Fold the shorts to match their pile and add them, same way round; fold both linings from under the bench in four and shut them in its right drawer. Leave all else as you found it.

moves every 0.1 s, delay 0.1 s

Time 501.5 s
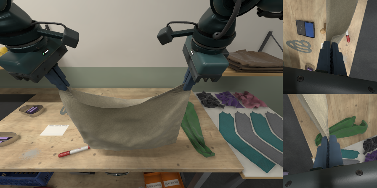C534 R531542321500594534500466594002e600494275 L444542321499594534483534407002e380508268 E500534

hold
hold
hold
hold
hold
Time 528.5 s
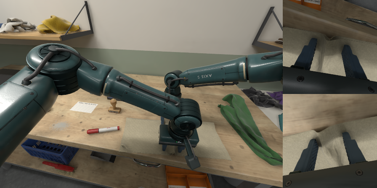C534 R530603340498599485600500490046e581519303 L527603311502599516400501510046e456523307 E500534

hold
hold
hold
R500501500499500500493 L499502500500500501493
hold
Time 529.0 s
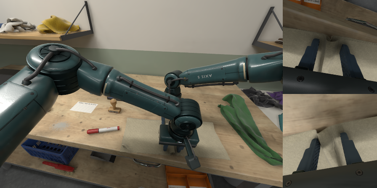C534 R530603340498599485600500490035e581520303 L527603311502599516400500510034e456523307 E500534

R500501500500500500500
hold
hold
R500501500500500500493 L499502501500500500493
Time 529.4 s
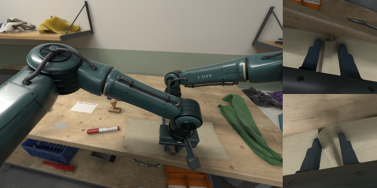C534 R530603340498599485600500490032e581520303 L527603311502599516400500510032e456523307 E500534

hold
hold
L499502500
R500501501500500500493 L499502500500500501492
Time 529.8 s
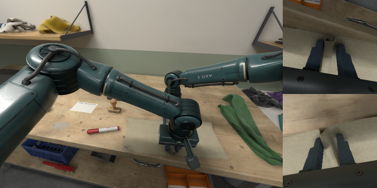C534 R530603340498599485600500490025e582520303 L527603311502599516400501510025e456523307 E500534

hold
hold
R500501500
R500501500500500500491 L499502500500500500491
R501501500500500500491 L499502500500500500491
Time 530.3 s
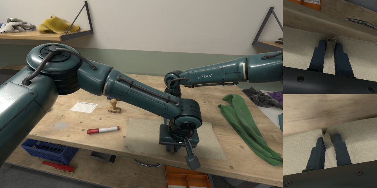C534 R529603340498599485600500490018e581520303 L527603311502599516400500510017e456523307 E500534

R500501500500500500494 L499502500499500501494
R500501500500500500494 L499502500499500501494
L499502500500500501494
hold
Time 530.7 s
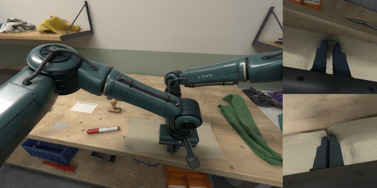C534 R529603340498599485600501490003e582519303 L527603311502599516400500510011e456523307 E500534

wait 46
R501500501 L499501500
R501499501 L499500500
R500499501 L499499500
R500498501 L500498500
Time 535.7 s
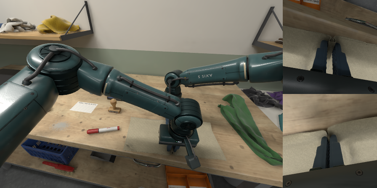C534 R530602340498599484600500490003e582519303 L526603311501599516400500510011e456523307 E500534

R500498500 L500498500
R500498500 L500498500
R500498501 L500498500
R500498501 L500498500
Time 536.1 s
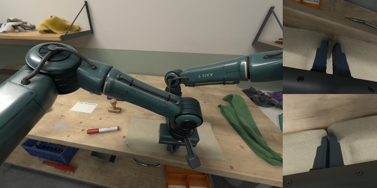C534 R530602340498599485600500490003e582519302 L526602311501599516400500510011e456523307 E500534

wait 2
R500500500
hold
L500500499500500500517
R500501500 L500501499
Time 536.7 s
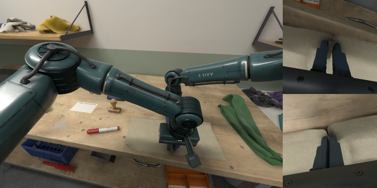C534 R530601340498599485600500490003e582519302 L526602311501599516400500510011e456523307 E500534

hold
R500502500 L500502500
R500502500
R500502500
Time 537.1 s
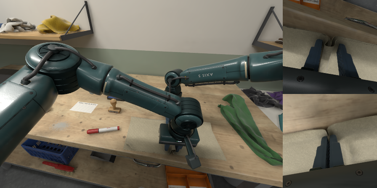C534 R530602340498599485600500490003e582519302 L526603310501599516400500510028e456523307 E500534

hold
R500501500
R500501500
L501501500
L502501500
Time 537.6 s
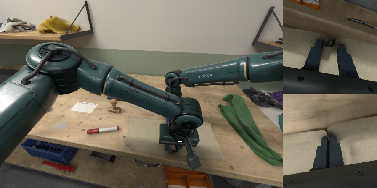C534 R530602340498599485600500490003e582519303 L526603310501599516400500510028e456523307 E500534

L503500500
L503500500
L502501500
L501502500
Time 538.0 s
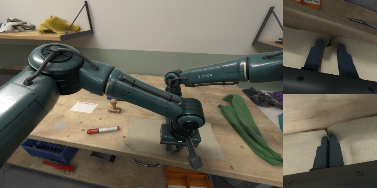C534 R530602340498599485600500490003e582519303 L528603310501599516400500510028e457523307 E500534

L500503500
L500503500
hold
hold
L500502500500500500494
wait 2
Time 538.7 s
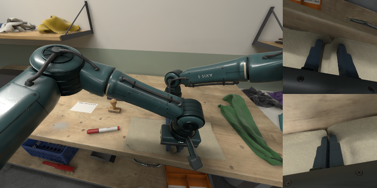C534 R530602340498599485600500490003e582519303 L528603311502599516400500510028e457524307 E500534

hold
hold
hold
L499502500500500500493
hold
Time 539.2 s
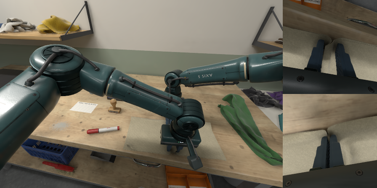C534 R530602340498599485600500490003e582519303 L528603311502599516400500510018e457524307 E500534

L499501500
hold
L499501500500500500492
L499501500500500500492
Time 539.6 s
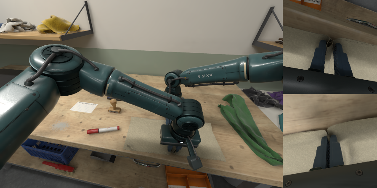C534 R530602340498599485600500490003e582519303 L528603310502599516400500510007e457524307 E500534

hold
L500501500499500501495
hold
L500501500500500500500
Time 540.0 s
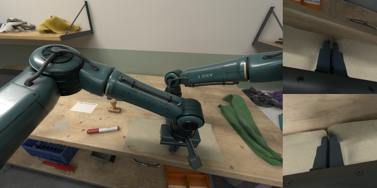C534 R530602340498599485600500490003e582519303 L527603311501599515400500510003e457524307 E500534

hold
hold
R497494500 L497495500
R494488501500499500500 L494489500500499500500
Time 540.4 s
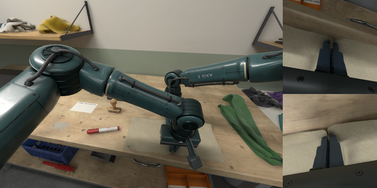C534 R529601340498599485600500490003e581519302 L527603310501599516400500510003e456523307 E500534

R492485502 L493485501
R493485502500499500500 L493484501500499500500
R493485501 L493485501e492488498
R492485501500499500500 L492485501500499500500
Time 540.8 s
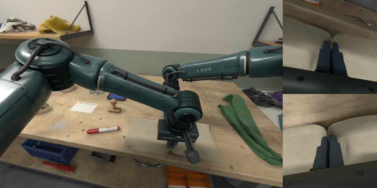C534 R526595340498599485600501492003e580516302 L524596311501599516400500508003e452519307 E500534

R490485501 L490484500
R488485501 L487484500
R486484500500501500500 L485484501
R485484500 L485484501
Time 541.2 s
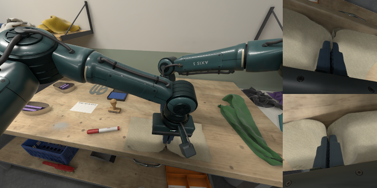C534 R521588341498599485600500492003e576514302 L519589311502599516400500508003e446515306 E500534

R486484500500501500500 L485484500499501501500
R486484500 L485484500
R486484501500501500500 L485484501500501500500
R485484501 L485484500
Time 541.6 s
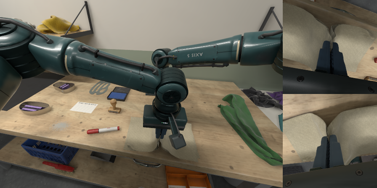C534 R515581341498599485600500491003e571511302 L512582311501599516400500509003e438512305 E500534

R486484500500501500500 L485484500
R486484500 L485484500
R486484500500501500500 L486484501500501500500
R485484500 L485484501e484491493
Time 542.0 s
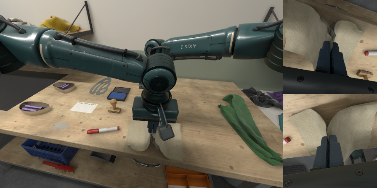C534 R509574341498599485599500490003e566509302 L506575311502599516401500510003e431509303 E500534

R485484500500501500500 L484484500500501501500
R484484499500501500500 L482484499500501501500
R483484500500502500500 L482484499499501500500
R483484499e482493498 L482484499499502500500
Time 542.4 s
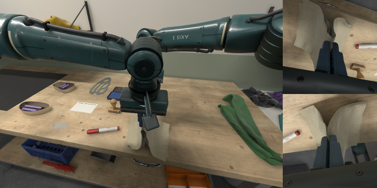C534 R502567341498599485599500488003e560507302 L498568311502599516401500512003e423506300 E500534

R483484499500501500500 L482485499
R483484499500501500500 L482484499500501500500
R483484499500502500500 L482484500500501500500
R483485499 L482484500500501500500
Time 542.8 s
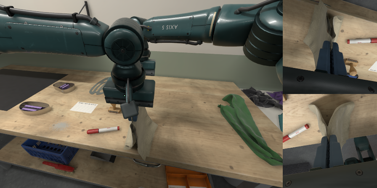C534 R494560340498599484599500486003e553504301 L490561311502599515401500514003e415505296 E500534

R483485499500501500500 L482484499500501500500
R484485499500501500500 L482485499500502501500
R485488499 L484489500
R487492499500501500500 L487492500
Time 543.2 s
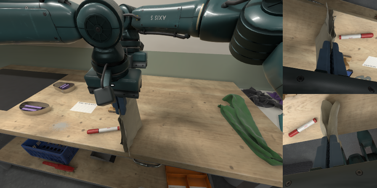C534 R488554340498599484599500484003e545504300 L483555311502599516401500516003e408504292 E500534

R489495500 L488494499500501500500e488498492
R489495500500501500500 L488494499
R488494499 L488494499
R489495499500501500500 L489495500
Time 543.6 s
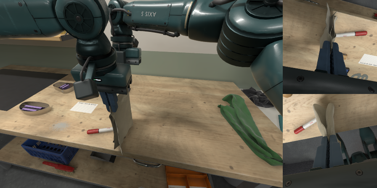C534 R482551340497599484599500483003e539505299 L477552310503599516401500517003e403504289 E500534

R494497500 L493497500
hold
L500500500
L500500500500501500500
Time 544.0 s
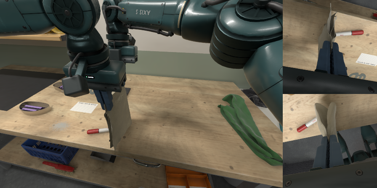C534 R481550340497599484598500483003e537505299 L475551310503599516401500517003e401504288 E500534

hold
hold
hold
hold
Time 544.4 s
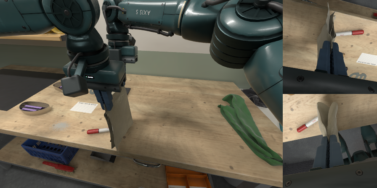C534 R481550340497599484598500483003e538505299 L475551310503599516402500518003e401504288 E500534

hold
L501500501
hold
hold
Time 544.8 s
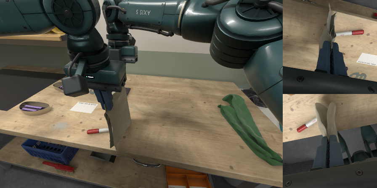C534 R481550340497599484598500482003e538505299 L476551310503599516402500518003e401504288 E500534

hold
hold
hold
hold
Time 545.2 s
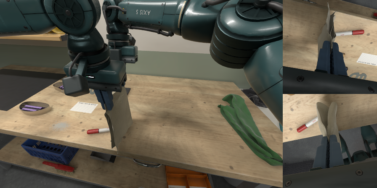C534 R481550340497599484598500482003e538505299 L476551310503599516402500518003e401504288 E500534

hold
hold
hold
hold
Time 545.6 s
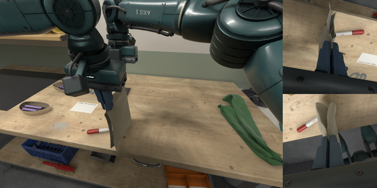C534 R481550340497599484598500482003e538505299 L476551310503599516402500518003e401504288 E500534

hold
hold
hold
hold
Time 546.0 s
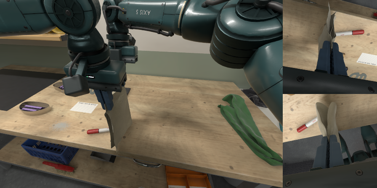C534 R481550340497599484598500482003e538505299 L476551310503599516402500518003e401504288 E500534

hold
R500506499 L499506499
R499511497 L499511497
R499513497 L499513497
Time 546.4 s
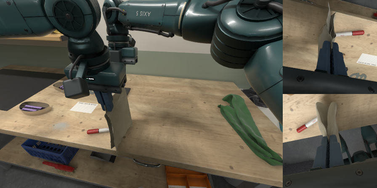C534 R481553339497599484598500482003e538505299 L475554310503599516402500518003e401505289 E500534

R500513497 L500513497
R505512497500500501500 L505511497500500501500
R511509497500500502500 L511509497500500502500
R515508497501500503500 L515509497500500502500
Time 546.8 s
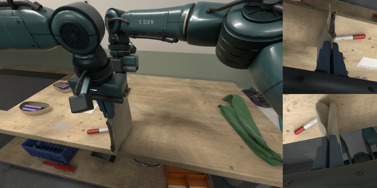C534 R482558338497599484598501482003e541506300 L477558309502599516402499518003e402506290 E500534

R515508497501500503500 L515509497501500502500
R515508497500500502500 L514508497501500502500
R515508497500500502500 L514508497500500502500e519494506
R514508497500500502500 L514509497500500502500
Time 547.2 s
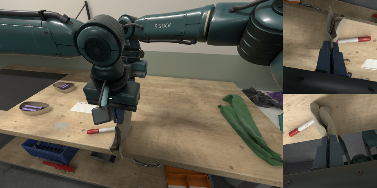C534 R488561337493599485598505483003e551504301 L483562307498599516402495518003e409505294 E500534

R514509497500500502500 L514509497501500502500
R514511497500500502500 L514510497501500502500
R515512497500500502500e519499498 L515512497500500502500
R515512497500500502500 L515513497500500502500
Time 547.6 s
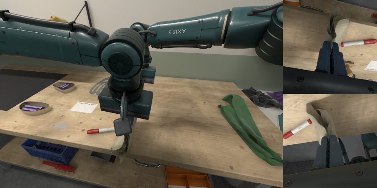C534 R495566335489598486598508482003e562504301 L490567306495598517402492518003e419504297 E500534

R515512497500500503500 L514513497501500502500
R514513497 L514513497501500502500
R515513498501500502500 L515513497501500502500
R515513497501500502500 L515512498500501502500
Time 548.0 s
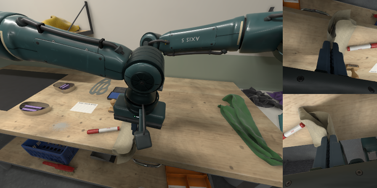C534 R502572334486598487598512483003e570506300 L497573305491598518402488517003e429505300 E500534

R515513497500500502500 L515512497500501502500
R514513497500500502500 L514513497501500503500
R514513497500500502500 L514513497
R514513497501500503500 L514513497500500502500
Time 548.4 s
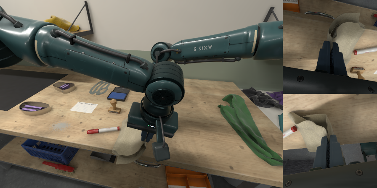C534 R507577333483598487597515483003e576508299 L502578304488598518403485518003e436506302 E500534

R513514498 L513513498500500502500
R513514498500500502500 L512514498501500502500
R512513498500500502500 L511514498501500502500
R512513497500500502500 L512514497501500502500
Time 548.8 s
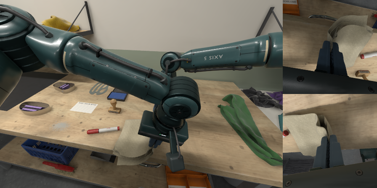C534 R513583332479597488597518483003e583510298 L508584302485597519403482517003e445509303 E500534

R513514497500500503500 L513513497500500502500e521504499
R513514497 L513514497500500502500
R512513498501500502500 L512513498501500502500
R512513498501500502500 L512513498501500502500
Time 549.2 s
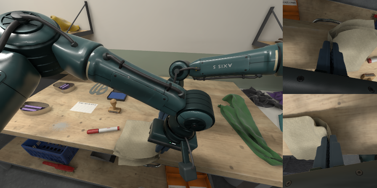C534 R519589330476596488596522483003e591514296 L514590301481596520404478517003e456511303 E500534

R512513498500500502500 L512513497500500502500
R511512497500500502500 L510512498500501502500
R509510498501500503500 L508510499501501502500
R508508498 L507508498501500503500
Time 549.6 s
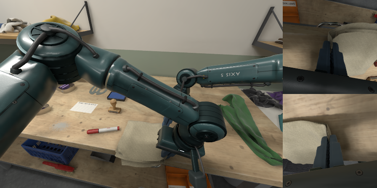C534 R524595330472595489595526483003e596518295 L518596300478595520405475517003e463515303 E500534

R507508499500500502500 L508508498
R507509499500500502500 L508508499500500502500
R508509498500500502500 L508509499500500502500
R508508498501500503500 L508509498501500502500
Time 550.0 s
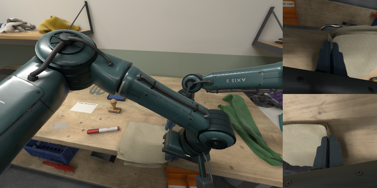C534 R527598329469595489594529483003e600521293 L522599300475595520406471517003e469518302 E500534

R507508499e507503496 L507508498501500502500
R505505499500500501500e502499498 L504504499
R501501500e501500499 L501501500
Re500501500
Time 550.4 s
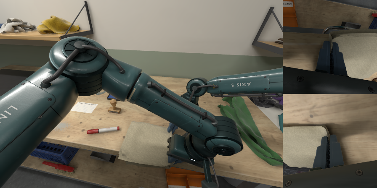C534 R529600329467594490594531483003e602521292 L524601299473594521406469517003e472520301 E500534

hold
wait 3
L500500500500500501500
hold
R499499500 L499499500500500500500
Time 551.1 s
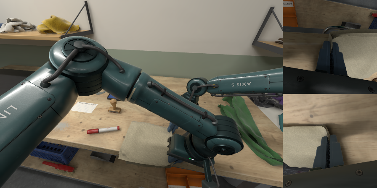C534 R529600329467594490594531483003e602521292 L524601299473594521406469517003e472519301 E500534

R494494502500500498500 L494493502500500498500
R490488503500500497500 L490488503499500497500
R487485504499500497500 L487486503499500497500
R488485503499500497500 L488485503499500497500
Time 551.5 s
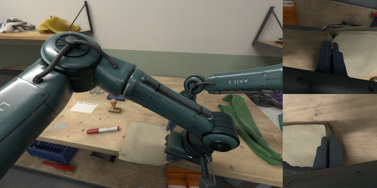C534 R526597329470595490594528483003e598518294 L521598300475595520406472517003e466517302 E500534

R488486503500500496500 L489485503499500497500e480486501
R488486503500500496500 L488486503499500497500e480488501
R488485503499500497500 L488486503500500497500
R488485503499500497500 L488486503499500497500
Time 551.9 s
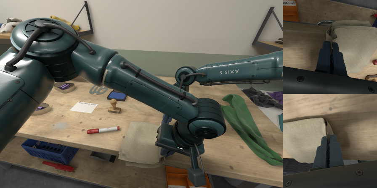C534 R521591331475596489596523483003e591514296 L516591301480596520404477517003e457512303 E500534

R488483504500500497500 L488483504499500497500
R487481505500500497500 L487481505499500497500
R486481505499500497500 L487481506499500497500
R487481506499500497500 L487481506500500497500
